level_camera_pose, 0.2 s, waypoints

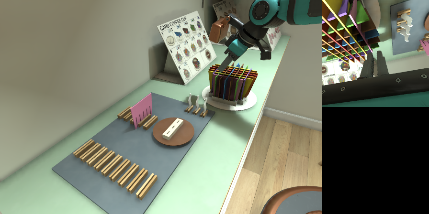R 213 301 670, -40 87 30, -60 0 -80, 9. Camera 462, -3 57 82, 100 5 0
R553575417460587530440500420009

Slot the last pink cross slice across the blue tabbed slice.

R544575414467587537425500434010
